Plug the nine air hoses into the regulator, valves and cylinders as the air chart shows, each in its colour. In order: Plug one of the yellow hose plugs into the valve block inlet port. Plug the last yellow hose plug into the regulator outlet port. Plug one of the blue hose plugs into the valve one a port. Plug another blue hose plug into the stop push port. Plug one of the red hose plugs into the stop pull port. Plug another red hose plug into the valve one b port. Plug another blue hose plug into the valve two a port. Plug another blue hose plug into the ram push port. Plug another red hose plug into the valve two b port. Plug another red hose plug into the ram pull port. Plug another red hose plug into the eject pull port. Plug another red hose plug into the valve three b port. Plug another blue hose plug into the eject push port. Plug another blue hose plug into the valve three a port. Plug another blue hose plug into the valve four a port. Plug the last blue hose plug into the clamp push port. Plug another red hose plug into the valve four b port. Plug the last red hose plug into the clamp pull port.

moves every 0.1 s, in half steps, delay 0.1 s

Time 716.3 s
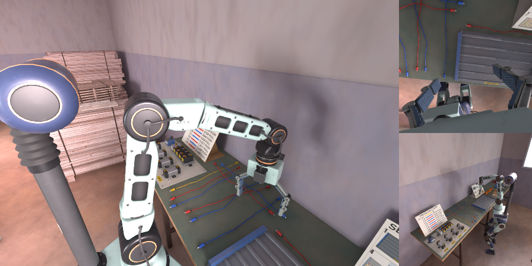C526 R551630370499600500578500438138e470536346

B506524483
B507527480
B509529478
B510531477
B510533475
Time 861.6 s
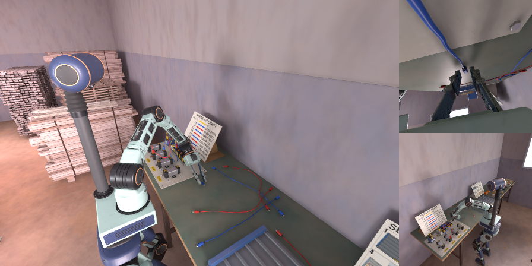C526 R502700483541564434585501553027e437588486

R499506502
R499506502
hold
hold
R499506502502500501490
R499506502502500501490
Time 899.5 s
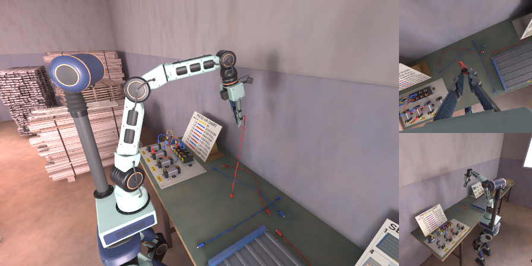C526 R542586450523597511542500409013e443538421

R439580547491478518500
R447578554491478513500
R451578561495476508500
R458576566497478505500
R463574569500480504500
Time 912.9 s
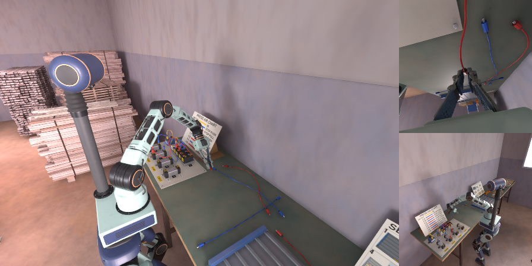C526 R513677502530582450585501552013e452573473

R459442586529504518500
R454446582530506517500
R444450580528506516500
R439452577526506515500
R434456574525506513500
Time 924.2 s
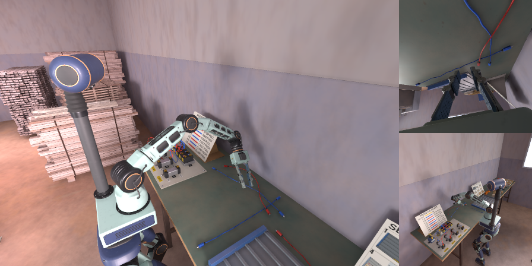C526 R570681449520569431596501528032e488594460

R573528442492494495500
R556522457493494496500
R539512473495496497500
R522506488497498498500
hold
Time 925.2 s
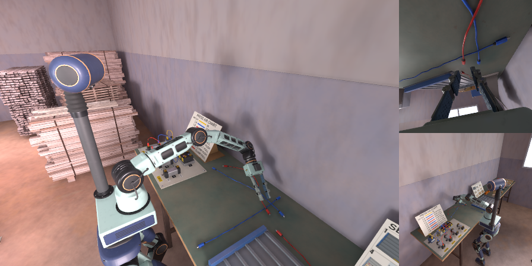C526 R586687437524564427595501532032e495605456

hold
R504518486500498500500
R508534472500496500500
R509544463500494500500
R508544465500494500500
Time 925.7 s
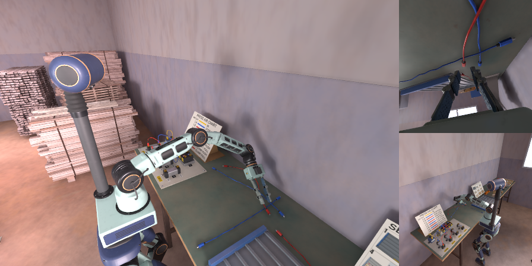C526 R587693432526564427594501534032e496607455

R507538471
R507528478
R505516489
R502510497
R500508500
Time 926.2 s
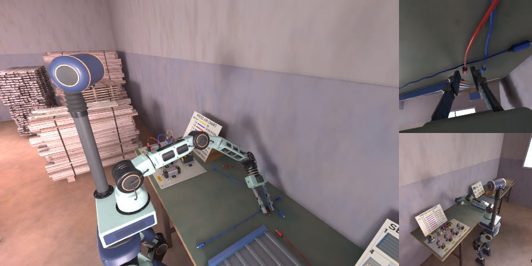C526 R588700427527564428593501536032e498610454

R500508500
R500508500
hold
hold
R500508500502498501490
R500508500502498501490
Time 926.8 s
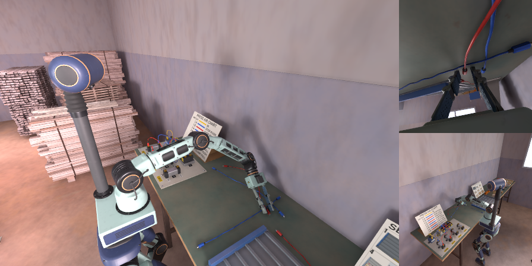C526 R588700427528563428593501536031e498610454

R500508500502500501490
R499508502500500500490
R499508502500500500490
R499508502502500501484
hold
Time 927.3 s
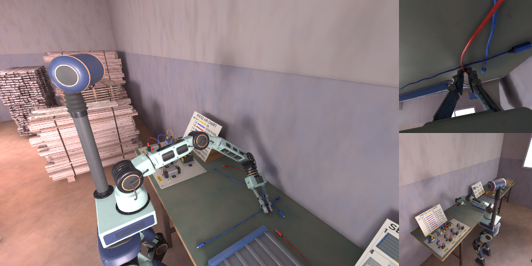C526 R588700427528563428593501536013e498610454

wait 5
R501506503
hold
hold
R497482505506496502500
R489458510511494505500
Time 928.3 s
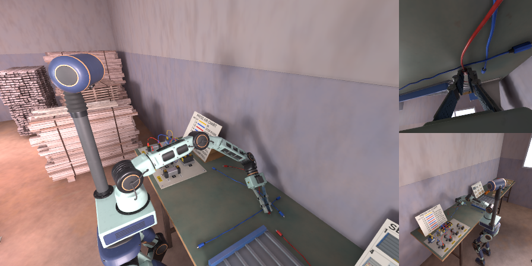C526 R588700427528565429593501537013e497607454

R469436523519492507500
R448436536527490513500e461378482
R435438549529490514500
R429442552528490516500
R425446554526492515500
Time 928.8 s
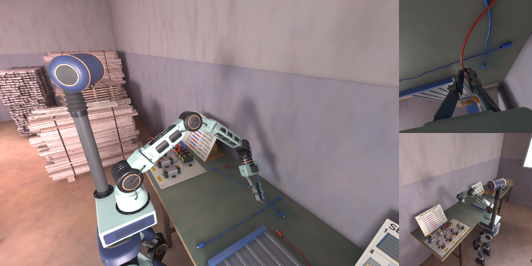C526 R574683437527582449589500546013e487577448

R423448553525494516500
R419452552525492516500
R415454550522490517500
R412458548522488517500
R408464548524486518500
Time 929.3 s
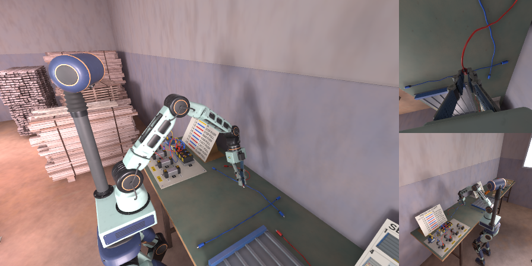C526 R552670451519594471584500554013e473557437

R405472541521484518500
R403476540521480518500
R401480536521478518500
R398484532520478520500
R398490530518476521500
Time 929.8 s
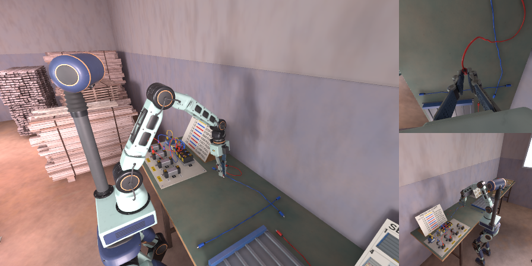C526 R525664461508599492572500569013e460545425

R395496527516474520500
R394498525515472521500
R394500525515472521500
R397502524512472522500
R396502526510470521500
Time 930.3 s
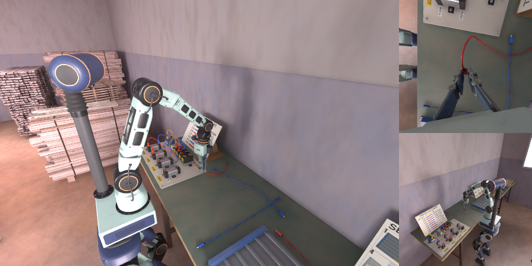C526 R497664468491599506553500585013e451540419

R393502529510470521500
R393500534509470523500
R395502537508470522500
R400502541506472520500
R401502543506472520500
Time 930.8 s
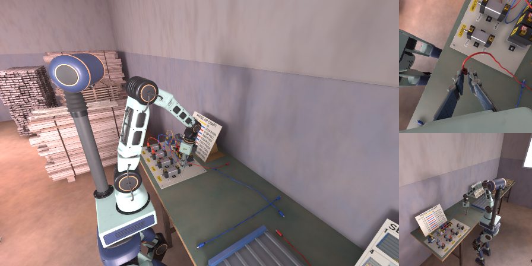C526 R469664477471596507527501596013e448539419

R403504547504470519500
R409506553503470518500
R413508558503470518500
R430516557501472520500e543534556
R451524554502472523500e558548566
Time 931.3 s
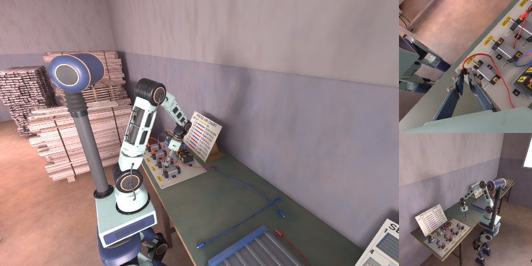C526 R445666490455589498499502600013e456544430

R475536550500474526500
R497542541500476526500
R512540529498482522500
R517530518499488516500
R512518510499494509500
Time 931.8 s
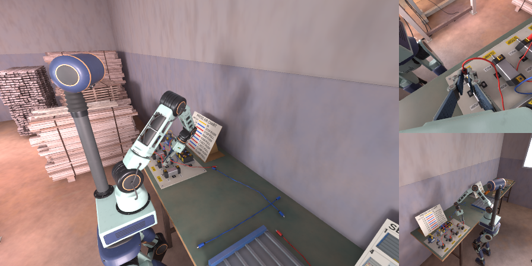C526 R444676500438577486479501598013e474562446

R507508504
R502502501500500500500
hold
hold
hold
hold
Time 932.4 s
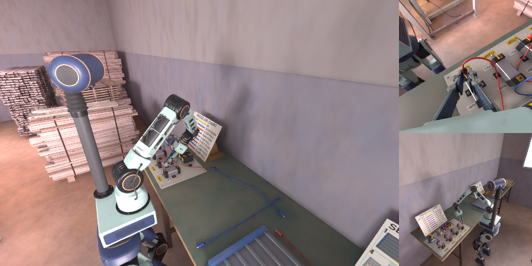C526 R445677501437576485478501598013e475564447

R502510501
R502520501
R502522501
R500518500
R500514500
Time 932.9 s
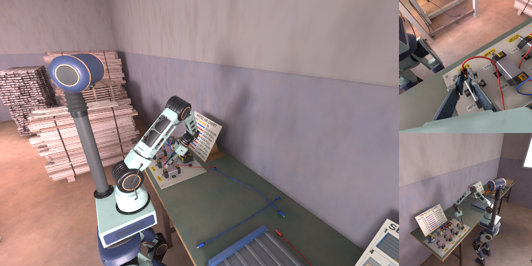C526 R445681501437576485478501598013e477567449

R500512500
R500510500
R500510500
hold
hold
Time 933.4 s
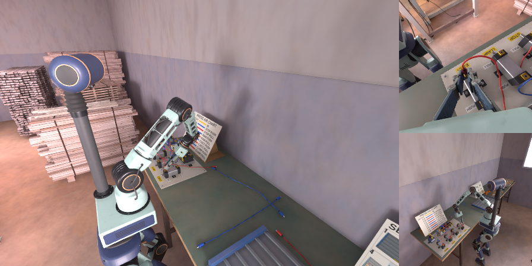C526 R445683501437576485478500598013e478568450

hold
R501508498
R501512498
R501514498
R501514498
R501516498
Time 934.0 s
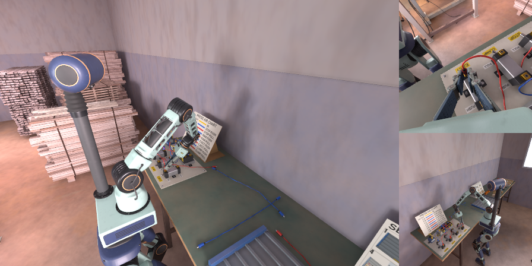C526 R445684501436576485478500598013e478569450

R501518498
hold
hold
hold
R501504498
R500500500
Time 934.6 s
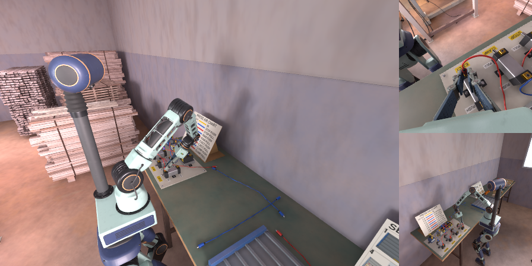C526 R445685501436576486478500598013e479570450

R500498500
R500496500
hold
hold
R500496500500500500510
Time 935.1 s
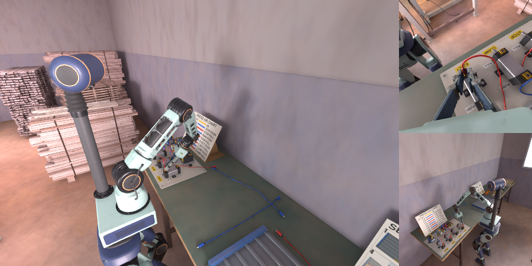C526 R445685501437576485478501598013e478569450

R500498500500500500508
hold
R503498499
R518480502
R533458507501500498500
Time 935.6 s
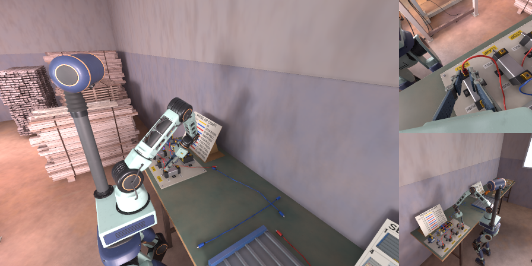C526 R446683501437576485478501598021e478568449

R541440507503500488500
R542430505505500474500
R540424500507502467500
R544422498507502464506
R548424492507504464500
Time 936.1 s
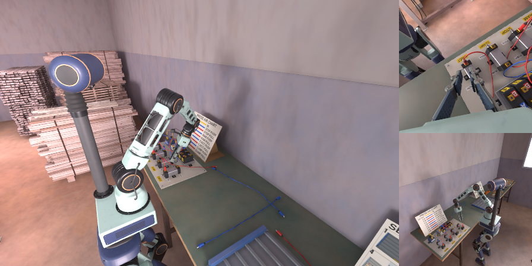C526 R458664502456589491480500598024e465553440

R548428492505504466500
R554442497505504466500
R562456504505504466500
R568472513505506466500
R571486519504506464500
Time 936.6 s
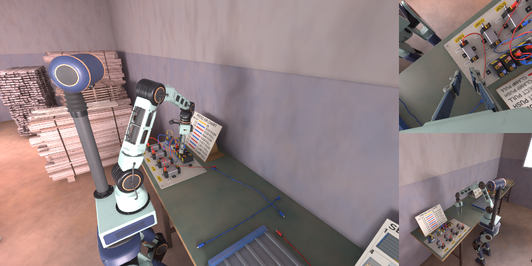C526 R473650502487599498484500599027e451543431

R579498525505504463500
R580508527505504463500
R579518532505504463500
R574528536505504463500
R568542539505506463500
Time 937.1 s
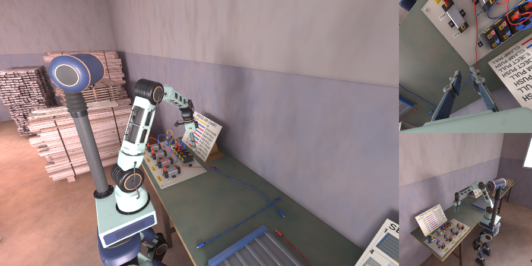C526 R494652510521598502488501599027e451545436

R561554539505506463500e493524559
R551568542503506462500
R542580541503506462500
R534584536503504462500
R529582528502500463500
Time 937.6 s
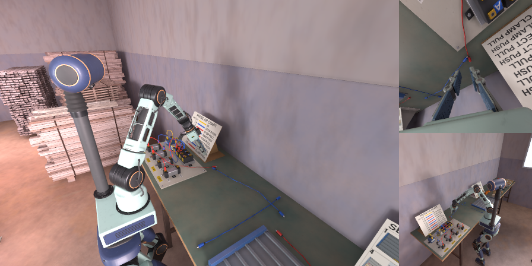C526 R508670521552585502494501600027e448555456

R524578522503498462500
R519570515504498464500
R512556510503496469500
R508542505502496475500
R504526500
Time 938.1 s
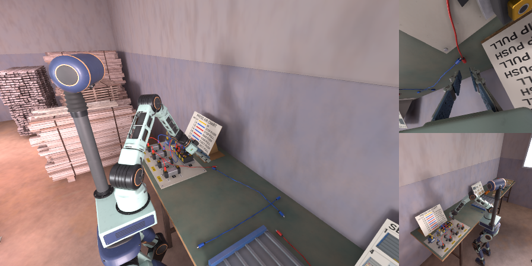C526 R513687525575566505492501600027e437570475

R501512498502498494500
hold
hold
hold
R500502500
hold
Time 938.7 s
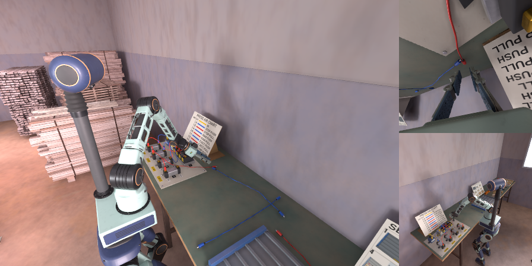C526 R513688525577564506492500600027e435571476

hold
hold
R503518502498492503500
R505536503497486508500
R506540502500492507500
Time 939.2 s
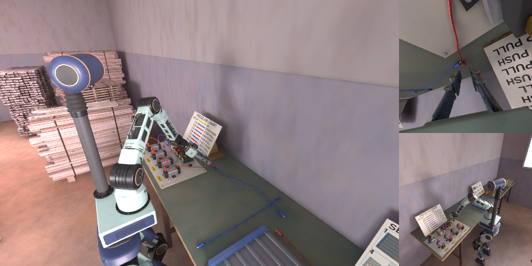C526 R514692525574566509486501599027e436572477

R506534502501500506500
R506524502
R504516500499500502503
R502514501
R502512501500500500510
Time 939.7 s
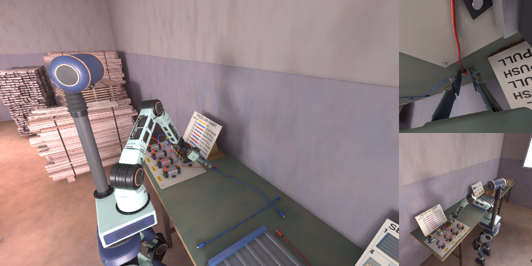C526 R515698525573568509486501599030e438577480

R506506502500502500500
R510502499500504500509
R515502498500504500500
R515502498500506500500
R517500496500508500500
